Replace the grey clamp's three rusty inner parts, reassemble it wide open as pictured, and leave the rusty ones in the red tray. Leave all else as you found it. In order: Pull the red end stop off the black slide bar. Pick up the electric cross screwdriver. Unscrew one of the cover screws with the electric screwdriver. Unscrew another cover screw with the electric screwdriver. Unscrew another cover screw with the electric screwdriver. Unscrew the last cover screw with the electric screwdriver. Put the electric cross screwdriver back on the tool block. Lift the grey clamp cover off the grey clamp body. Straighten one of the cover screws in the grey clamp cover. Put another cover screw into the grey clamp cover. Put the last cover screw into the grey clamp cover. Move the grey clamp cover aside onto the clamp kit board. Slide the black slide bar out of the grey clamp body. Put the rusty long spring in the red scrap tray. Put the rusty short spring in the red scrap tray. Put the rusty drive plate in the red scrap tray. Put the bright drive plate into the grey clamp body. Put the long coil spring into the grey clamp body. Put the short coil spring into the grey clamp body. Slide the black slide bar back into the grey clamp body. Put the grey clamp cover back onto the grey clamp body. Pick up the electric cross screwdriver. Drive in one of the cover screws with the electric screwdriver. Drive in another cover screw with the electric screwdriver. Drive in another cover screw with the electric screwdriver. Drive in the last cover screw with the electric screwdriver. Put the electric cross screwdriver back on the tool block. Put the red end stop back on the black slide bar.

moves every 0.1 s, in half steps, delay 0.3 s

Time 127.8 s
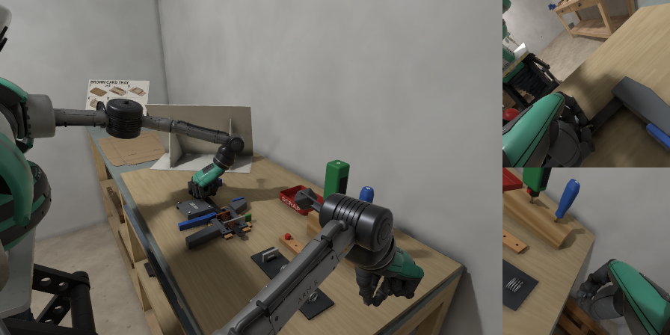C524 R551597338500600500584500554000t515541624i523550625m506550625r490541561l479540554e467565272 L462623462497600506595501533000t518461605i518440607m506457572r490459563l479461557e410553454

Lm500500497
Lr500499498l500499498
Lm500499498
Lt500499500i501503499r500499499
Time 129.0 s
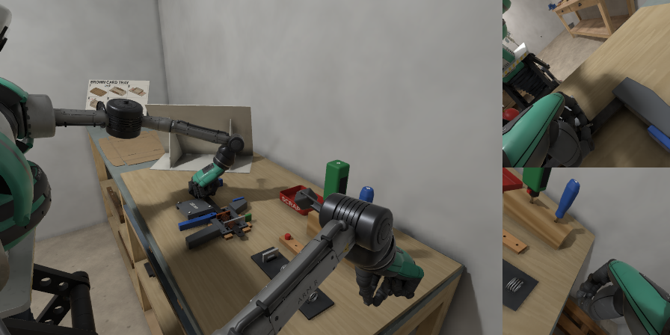C524 R551597338500600500584500554000t515541624i523550625m506550625r490541561l479540554e467565272 L462623462497600506595501533000t518459605i518441607m506456564r490458558l478459553e410553454

Li500501500m500500501
Li500501500
hold
Lm500500501r500500501l500500501
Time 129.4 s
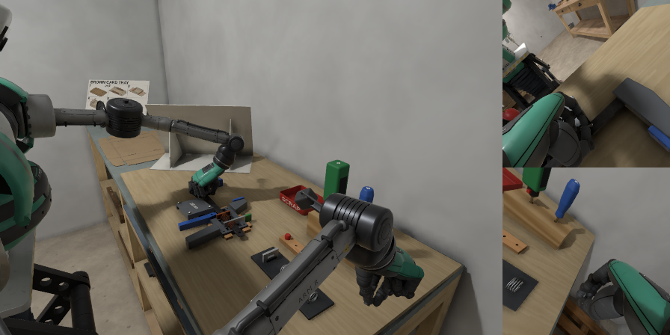C524 R551597338500600500584500554000t515541624i523550625m506550625r490541561l479540554e467565272 L462622462497600506595501533000t518459605i519444607m506456564r490458558l478459553e410553455

Lm500500502
Lr500500502l501501502
Lm500500502
L500496500
L500494500
L500488500
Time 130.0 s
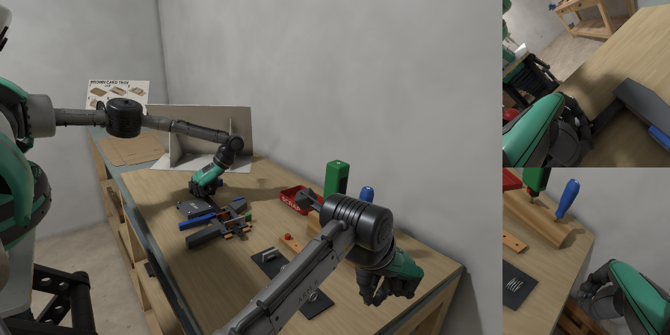C524 R551597338500600500584500554000t515541624i523550625m506550625r490541561l479540554e467565272 L462622462497600506595501533000t518459605i519444607m506456567r490458559l478459554e410553455

L500486500
L500482500
L500482500
hold
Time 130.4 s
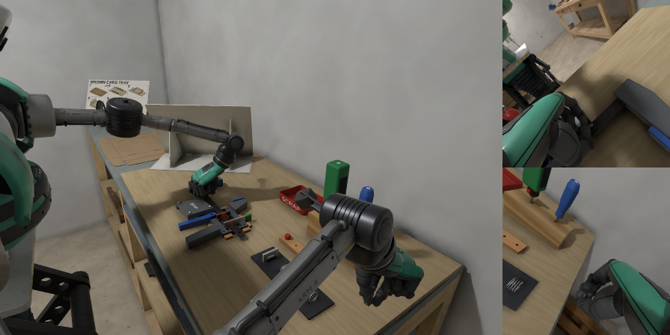C524 R551597338500600500584500554000t515541624i523550625m506550625r490541561l479540554e467565272 L462621462497600506595501533000t518459605i519444607m506456568r490458560l479460555e410552455

L497496499
hold
hold
L500488500
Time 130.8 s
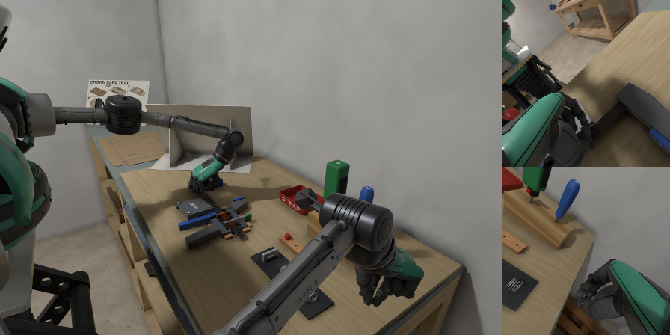C524 R551597338500600500584500554000t515541624i523550625m506550625r490541561l479540554e467565272 L462618462497600506595500533000t518459605i519444607m506456568r490458560l479460555e409551456

L500478500500498500500
L500482500500482500500
L500492500501466497500
L500500500501456497500
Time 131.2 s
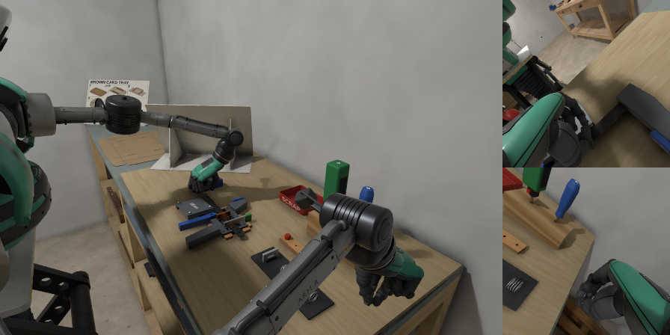C524 R551597338500600500584500554000t515541624i523550625m506550625r490541561l479540554e467565272 L462617462497600506595501532000t518459605i519444607m506456568r490458560l479460555e409550456

L498500501501452497500e485500515
L498500501501448497500
L500498500500444496500
L500500500500442496500
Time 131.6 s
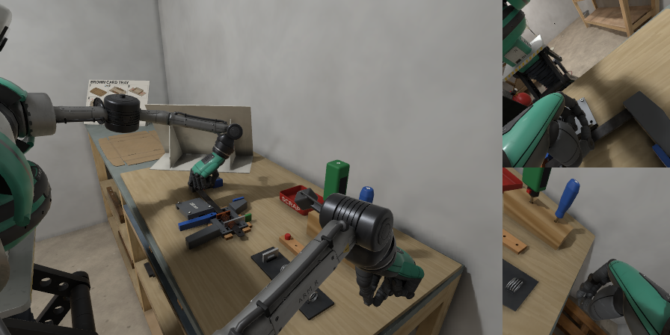C524 R551597338500600500584500554000t515541624i523550625m506550625r490541561l479540554e467565272 L462615462497600506586499551000t518459605i519444607m506456568r490458560l479460555e407550458

L499498503500440496500
L498498501500438496500e450498540
L498500501502436495500i500502500m500500499
L500498500502434495500t500498499i500502499r500500499l500499499
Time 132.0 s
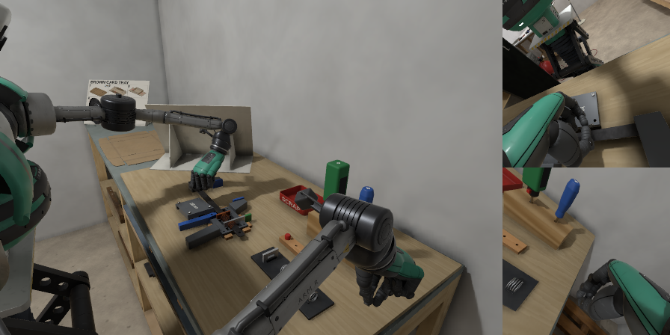C524 R551597338500600500584500554000t515541624i523550625m506550625r490541561l479540554e467565272 L462615462497600506559497581000t518459605i519444607m506456568r490458560l479460555e402551463

L500498500500434496500i500503499m500500498r500500498
L500498500499434494500m500500498l500499498e436496533
L498500501499434494500
L498498501502434495500t500497499r500499499
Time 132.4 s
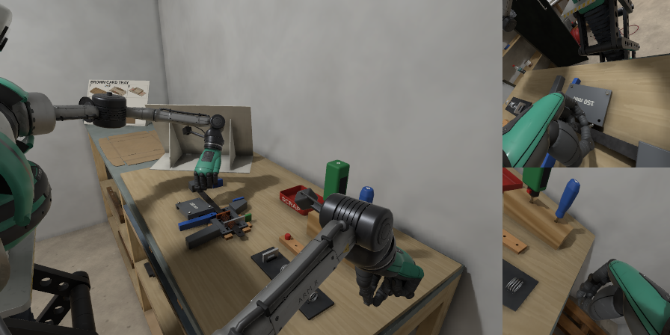C524 R551597338500600500584500554000t515541624i523550625m506550625r490541561l479540554e467565272 L462615462497600507517494598000t518459605i519444607m506456567r490458560l479460554e391551471

L498500501502434495500m500500499
L500498500502436495500
L500500500500438496500e447486515
L500498500500442496500
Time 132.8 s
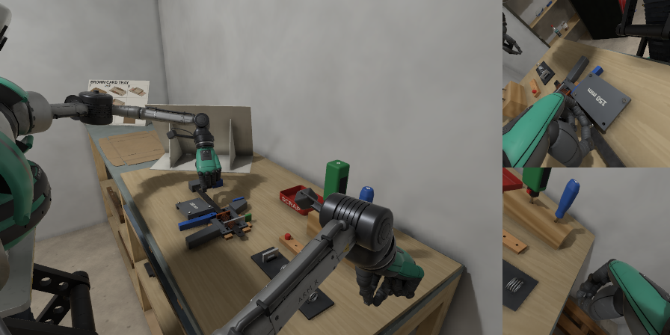C524 R551597338500600500584500554000t515541624i523550625m506550625r490541561l479540554e467565272 L462615462497600506469493595000t518459605i519445607m507456565r490458558l478459553e378550477

L500498500500444496500
L499498498500446496500
L499500498500448496500
L500498500501454497500
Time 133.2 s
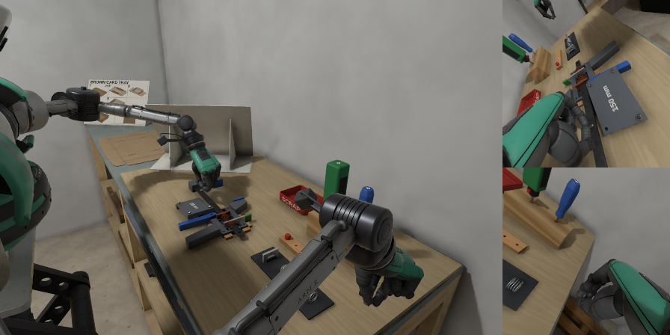C524 R551597338500600500584500554000t515541624i523550625m506550625r490541561l479540554e467566272 L462615462497600506430493571000t518459606i519444608m507456564r490457558l478459552e367548481

L499498498503458497500e486482502
L493500499514470496500
L488500499524480496500
L487500499531486495500
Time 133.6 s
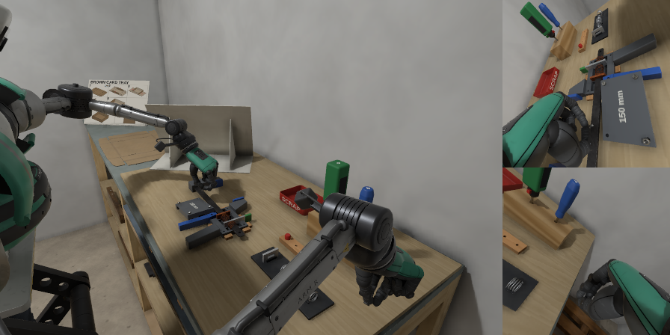C524 R551597338500600500584500554000t515541624i523550625m506550625r490541561l479540554e467565272 L462615462497600506409495541000t518459606i519444608m507456564r490457558l478459552e361546482

L487500499531486497500
L487498499533486496500
L488500499533486496500
L488502499533486496500
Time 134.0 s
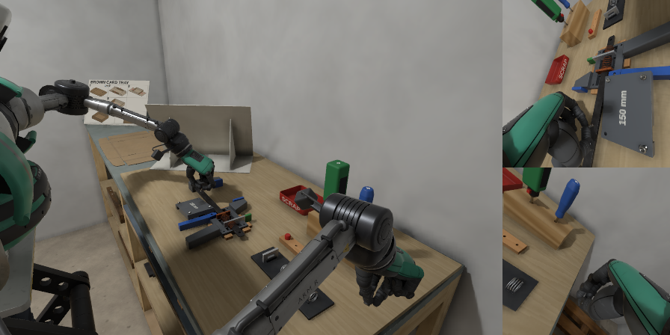C524 R551597338500600500584500554000t515541624i523550625m506550625r490541561l479540554e467565272 L460615462498598520403494524000t518459606i519444607m507456564r490457558l478459552e359543482

L490502498533484496500
L494502496533486496500
L497502497533486496500e541504495
L497504497533486496500
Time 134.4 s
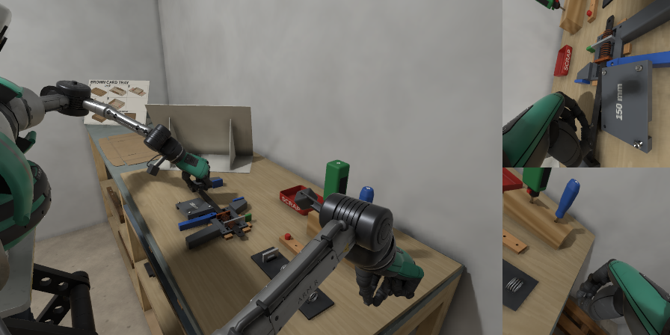C524 R551597338500600500584500554000t515541624i523550625m506550625r490541561l479540554e467565272 L457615463498591542401492512000t518459606i519444607m507456564r490457558l478459552e361544482

L498504495533486496500
L499504494533486496500
L500506496533486496500
L500508496531484497500
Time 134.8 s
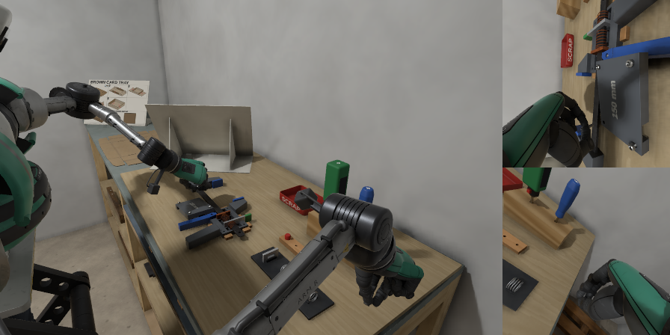C524 R551597338500600500584500554000t515541624i523550625m506550625r490541561l479540554e467566272 L456615463495578562400495499000t518459606i519444607m507456564r490457558l478459552e369546480

L500508496531486495500
L500510496524490496500
L499510498514494498500
L499506498
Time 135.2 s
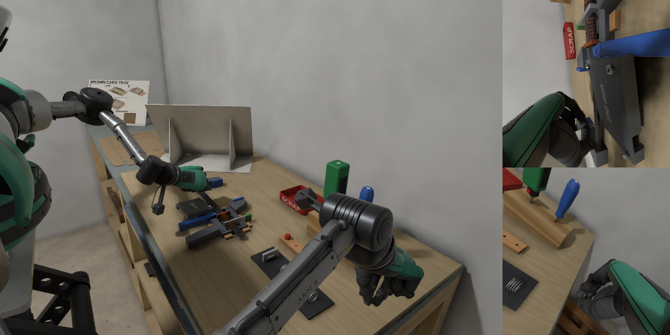C524 R551597338500600500584500554000t515541624i523550625m506550625r490541561l479540554e467566272 L456615463490562578401499488000t518459606i519444608m507456564r490457558l478459552e380550477

L500504500503498501500
hold
L499500498
hold
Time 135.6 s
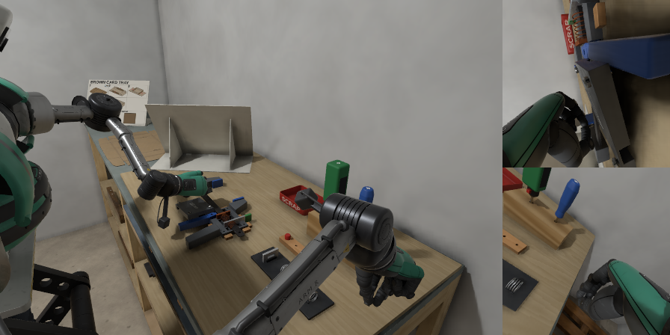C524 R551597338500600500584500554000t515541624i523550625m506550625r490541561l479540554e467566272 L456617463487552584401503483000t518459606i519444608m507456564r490457558l478459552e385553474

L497502499502498499500
L495506498505494498500
L497508497505494498500
L499506498502496499500
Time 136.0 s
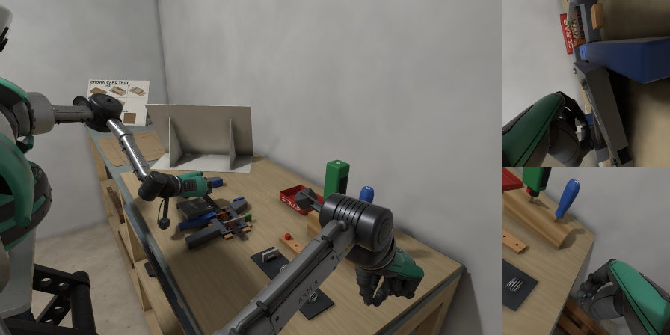C524 R551597338500600500584500554000t515541624i523550625m506550625r490541561l479540554e467566272 L456617463487552584402503483000t518459606i519444608m507456564r490457558l478459552e386554474

hold
hold
hold
L499500498
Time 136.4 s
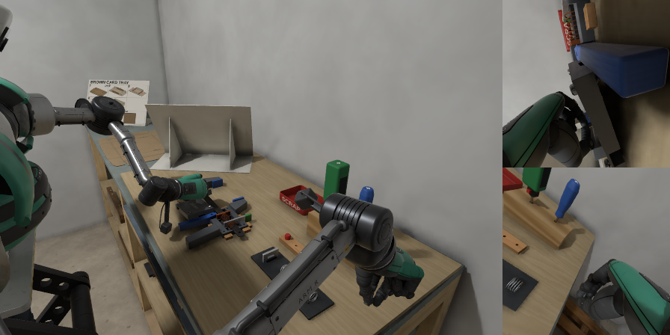C524 R551597338500600500584500554000t515541624i523550625m506550625r490541561l479540554e467566272 L455618462484550585402504479000t518459606i519444608m507456564r490457558l478459552e388555472

L499502498
L500504500
L500504500
L500504500
L500504500
L500506500i501504498r500500499
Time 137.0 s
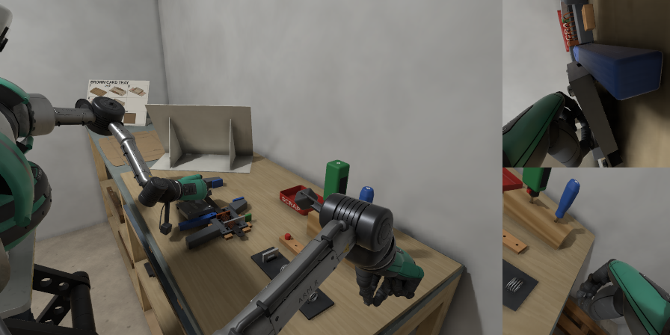C524 R551597338500600500584500554000t515541624i523550625m506550625r490541561l479540554e467566272 L455619462484550585402504479000t518459606i519444608m507456564r490457558l478459552e388556472

L499506498
hold
hold
hold
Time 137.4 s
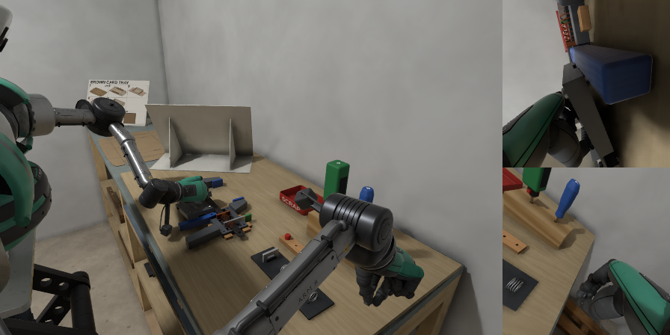C524 R551597338500600500584500554000t515541624i523550625m506550625r490541561l479540554e467566272 L455620462484550585402504479000t518459606i519445608m507456564r490457557l478459552e388556472

Lt500499500i500502499
Lt499500500i500501500
Lt500501500i500499500
Lt500502500i500498500
Lt500503500i500497500
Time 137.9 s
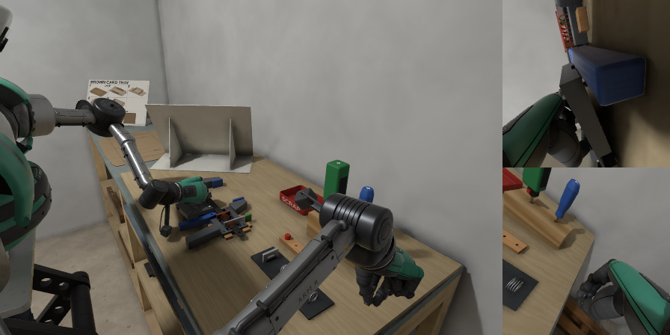C524 R551597338500600500584500554000t515541624i523550625m506550625r490541561l479540554e467566272 L455620462484550585402504479000t518459606i519445608m507456564r490457557l478459552e388557472

Lt500508501i499493500m500501504r500500502l500501502
Lt500509501i499493500m500500506r500500504l500502503
Lm500500506r500500504l500501502
Lt500504500m500500505r500502506l500500502
